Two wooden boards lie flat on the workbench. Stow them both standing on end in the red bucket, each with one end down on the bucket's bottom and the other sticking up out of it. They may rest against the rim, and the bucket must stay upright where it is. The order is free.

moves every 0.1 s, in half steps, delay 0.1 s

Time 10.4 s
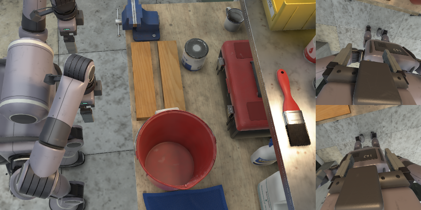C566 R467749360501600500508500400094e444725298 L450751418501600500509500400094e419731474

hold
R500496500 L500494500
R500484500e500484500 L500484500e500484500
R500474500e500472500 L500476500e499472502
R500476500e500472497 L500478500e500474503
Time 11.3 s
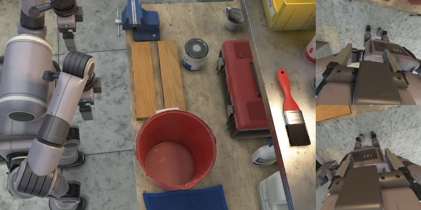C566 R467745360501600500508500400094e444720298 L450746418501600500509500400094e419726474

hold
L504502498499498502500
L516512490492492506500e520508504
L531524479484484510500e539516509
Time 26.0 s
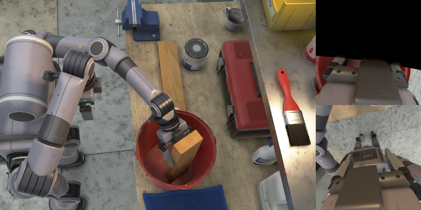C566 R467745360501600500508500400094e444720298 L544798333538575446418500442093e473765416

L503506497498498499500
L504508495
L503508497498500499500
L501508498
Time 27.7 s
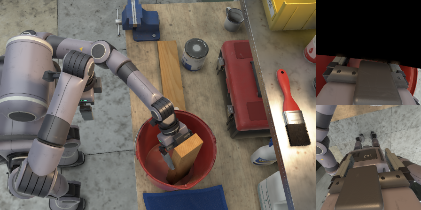C566 R467745359501600500508500400094e444720298 L545803332539574446419500442093e474768415

L509498489493500496500
L513498482490500494500
L510498485491500492500
hold
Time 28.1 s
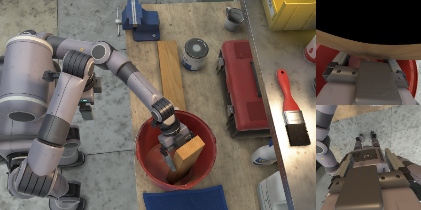C566 R467745360501600500508500400094e444720298 L546802330541571442419500442094e474769414

hold
hold
L503502500500500500510
hold
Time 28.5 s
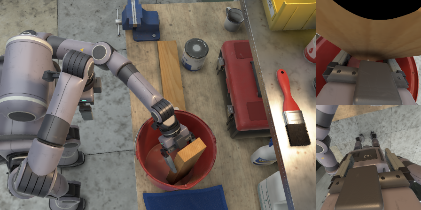C566 R467745360501600500508500400094e444720298 L547802329542569441419500442093e475770415

L500502500
hold
hold
hold
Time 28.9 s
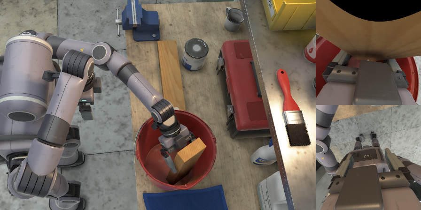C566 R467745360501600500508500400094e444720298 L547802329542569441419500442094e475770415

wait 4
L501502498
hold
hold
L502502501
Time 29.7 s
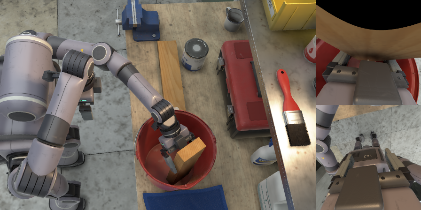C566 R467744360501600500508500400094e444720298 L547803329542568441419500442094e475770414

hold
L502498501
L497488503
L495474506
L494458510
L491444516
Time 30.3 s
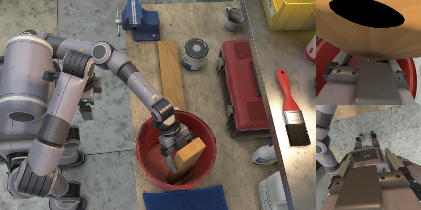C566 R467745359501600500508500400094e444720298 L547800329542569441419500442094e474769415

L484430525
L473418538
L461424556
L453444571502502501500
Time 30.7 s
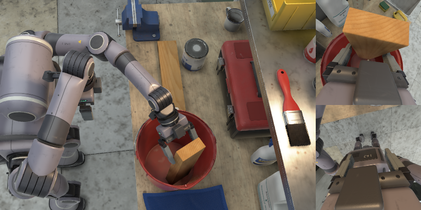C566 R467745359501600500508500400094e444720298 L543787335542569441419500442094e473761421

L466476589507506504500e490468589
L487502599514512509500e495490574
L500518605518516510500e500508562
L502522606519518511500e500514555
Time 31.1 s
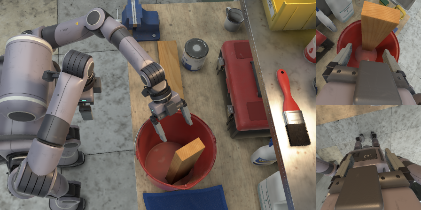C566 R467744360501600500508500400094e444720298 L537780352539572443416501445094e471754439

L499526607518520510500e500516552
L500530605518520510500
L503540602519518508500
L505548599519518508500
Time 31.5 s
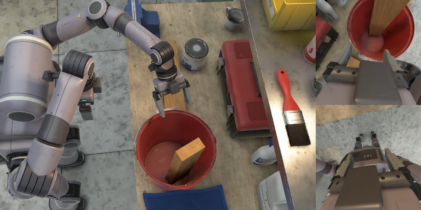C566 R467744360501600500508500400094e444720298 L537786377525582449409502459094e471759453

L506560592519516508500
L510572584519516508500e502526523
L510580574519516506500e506526515
L512584570519516506500e505528512
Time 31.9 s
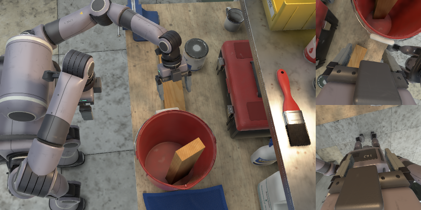C566 R467744360501600500508500400094e444720298 L539797393516589457405502469094e472763457

L511586564519516506500
L512590563519514506500
L511592559516514506500
L508594556516514506500
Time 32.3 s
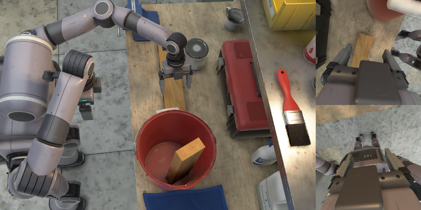C566 R467744360501600500508500400094e444720298 L541814407508594468402502480094e474770459

L507596550515512504500
L506594542513510503500e505536497
L505584531510506501500
L503570518506504500500
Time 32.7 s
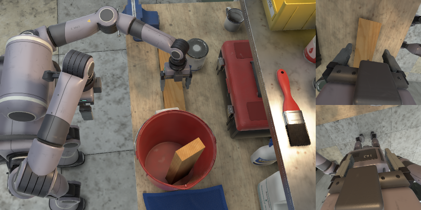C566 R467744360501600500508500400094e444720298 L543834418502597477401500489094e475779459

L501552508503502500500
L502538504
L500520500
hold
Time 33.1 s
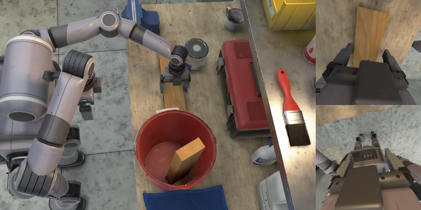C566 R467744360501600500508500400094e444721298 L544846420502598480400500491094e476785459

hold
hold
L503512500499500502500
L504526498
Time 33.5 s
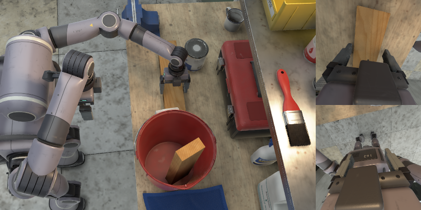C566 R467744360501600500508500400094e444720298 L544848420502598480400500491094e476786459

L500536497
L500534497
L500532500
L500528500
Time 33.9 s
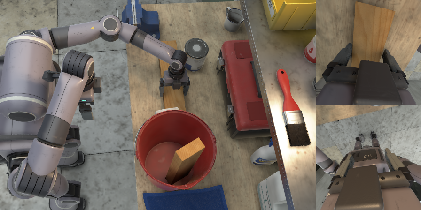C566 R467744360501600500508500400094e444721298 L544854420501598479400499491094e477789458

L500526500
L500524500
L500520500
L497520500e500504497
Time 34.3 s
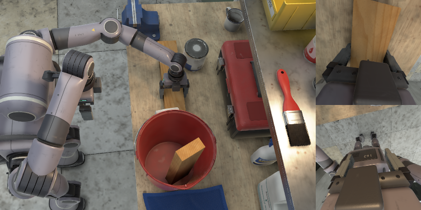C566 R467744360501600500508500400094e444720298 L544859420502598479400500491094e477792457

hold
L500504500
hold
L498504499499500502460
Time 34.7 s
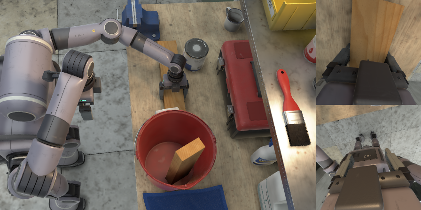C566 R467744359501600500508500400094e444720298 L544861420502598479400500491094e477792457

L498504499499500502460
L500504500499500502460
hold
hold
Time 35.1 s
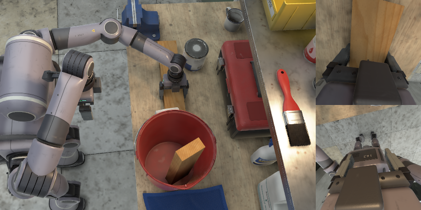C566 R467744359501600500508500400094e444720298 L544861420502598479400500491093e477792457

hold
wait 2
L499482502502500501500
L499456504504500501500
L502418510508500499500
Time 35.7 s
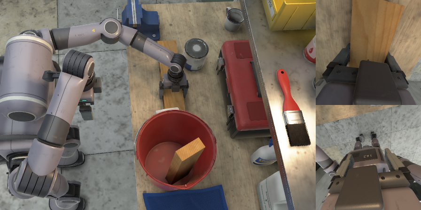C566 R467745360500600500508500400094e444720298 L544859420501598479400499491093e477792457

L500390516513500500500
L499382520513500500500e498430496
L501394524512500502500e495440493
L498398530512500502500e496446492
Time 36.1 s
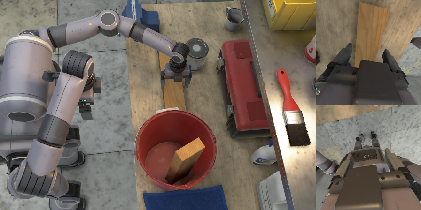C566 R467745359501600500508500400094e444720298 L544838424501599487400500491094e476781458

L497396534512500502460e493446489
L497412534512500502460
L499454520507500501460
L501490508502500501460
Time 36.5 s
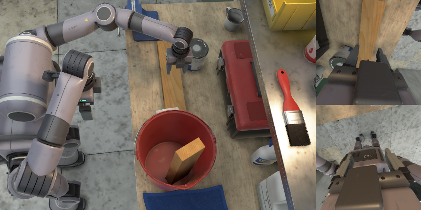C566 R467744359501600500508500400094e444720298 L543819430500600495400500491054e475770456

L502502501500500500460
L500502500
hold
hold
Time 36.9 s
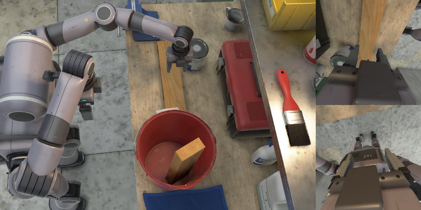C566 R467744360501600500508500400094e444720298 L543818431500600495400500491051e475770456

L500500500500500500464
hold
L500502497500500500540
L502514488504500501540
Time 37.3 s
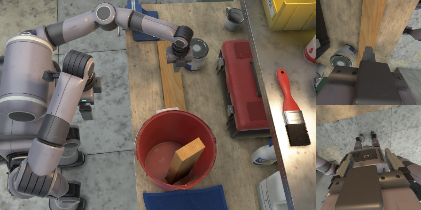C566 R467744360501600500508500400094e444720298 L543818431500600495400500491000e474770456

L504532477512500502540
L504550464520500504540
L505562457526500504540
L502574454527500502540
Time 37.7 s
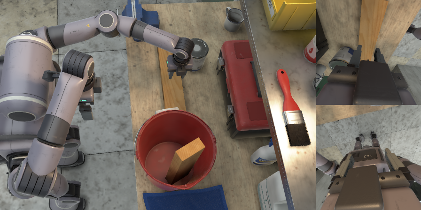C566 R467744360501600500508500400094e444720298 L544826425498600505400499491053e477772450

L501578462524500499539
L499572473516500500500
L500562487510500501500
L501546496
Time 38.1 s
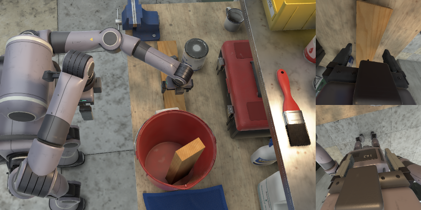C566 R467744359501600500508500400094e444720298 L544841418498598519400500490094e480781438

L500534500
L499518502e499500502
L500508500
hold
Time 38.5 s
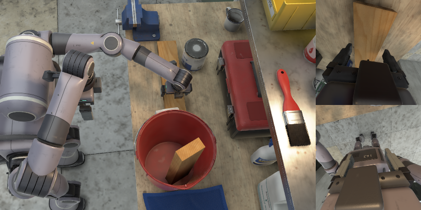C566 R467745360501600500508500400094e444720298 L544847418498598521400500490094e480784436

hold
L502512501
L502526504
L502534501
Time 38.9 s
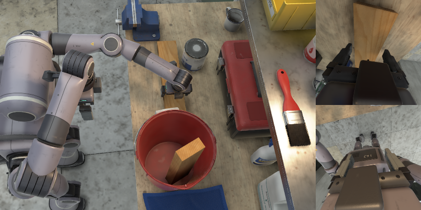C566 R467744360501600500508500400094e444720298 L544849418498598521400500490094e480785436

L500532500
L498530499
L500528500
L500526500
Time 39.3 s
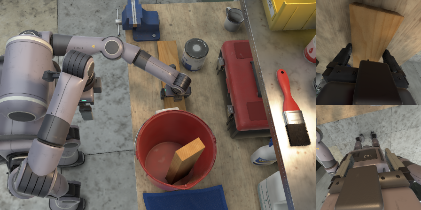C566 R467744360501600500508500400094e444720298 L544856418498598521400500490094e480789435

L502522501
L500520500
L500518500
L500510500
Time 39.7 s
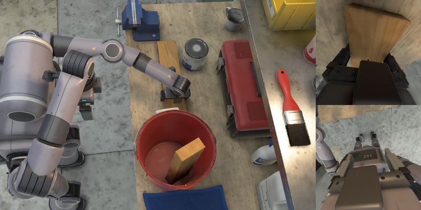C566 R467744360501600500508500400094e444720298 L544861418498598521400500490094e480793433

hold
hold
L498500499500500500460
L498500499500500500460
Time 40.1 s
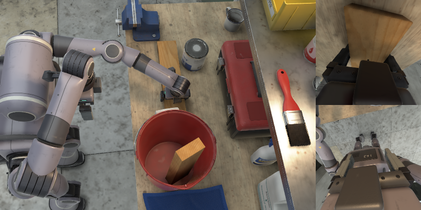C566 R467744360501600500508500400094e444720298 L544861418498598521401500490094e480793433

L500500500500500500460
hold
hold
hold
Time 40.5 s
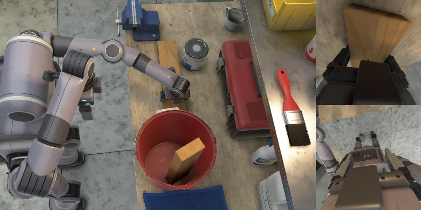C566 R467744360501600500508500400094e444720298 L544861418498598521401500490093e480793434

hold
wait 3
L500480503
L499454507
L500420516
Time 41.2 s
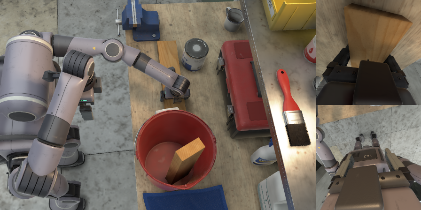C566 R467745360500600500508500400094e444720298 L544859418498598520401500490093e480792434

L498398521e499440526
L498390527e493432523
L496392533
L495400540
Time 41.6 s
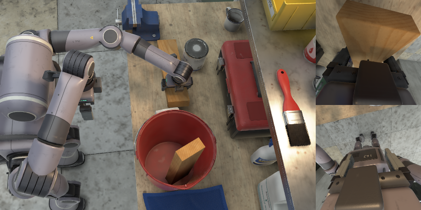C566 R467745360500600500508500400094e444720298 L544837424498598520401500490093e479777442

L494404547
L495406553502500501500
L495410556
L495422546
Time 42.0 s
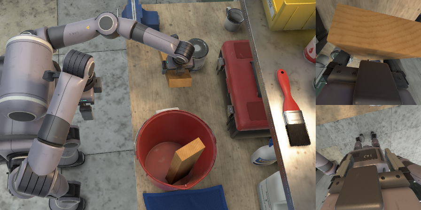C566 R467745360500600500508500400094e444720298 L543820433498598520400500490094e477771447

L495438530e490470499
L497462513
L499482504
hold
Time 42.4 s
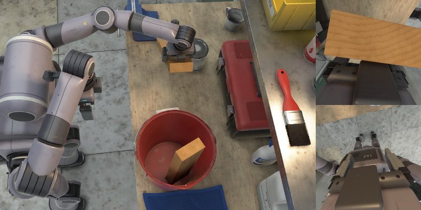C566 R467744360501600500508500400094e444720298 L542809439498598519400500490093e475765449

L500498500504500501500
hold
hold
hold
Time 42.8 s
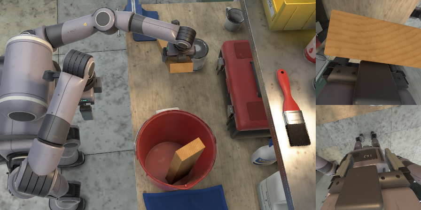C566 R467745360501600500508500400094e444720298 L543810439498598520400500490093e475765448

hold
hold
L497494500
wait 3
L496472499501500498500
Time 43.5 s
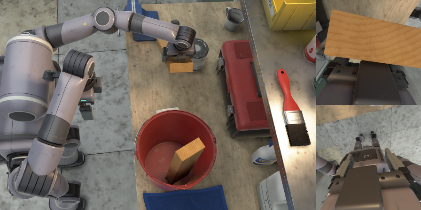C566 R467745360501600500508500400094e444720298 L542810439498598520400500490093e475765448

L493442499500500497500
L489410491495498493500
L487394478491496489500
L487388463484494484500
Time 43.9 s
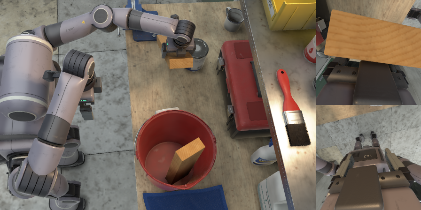C566 R467745360501600500508500400094e444720298 L541800438499598518401501490093e473761448

L488392453480494483500
L487394444475494484500e474456494
L488398440470494483500e474458494
L489402441467492483500e475464495
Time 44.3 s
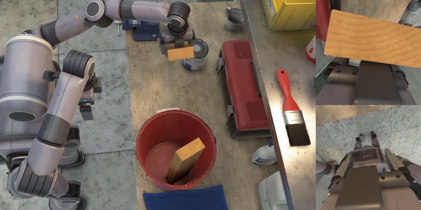C566 R467745360500600500509500400094e444720298 L538778429510600502402510484093e469752447

L490410447467492483500e478472495
L489412448466490484500e477474499
L486412452465490486500e476476503
L481406455466490487500e474474506
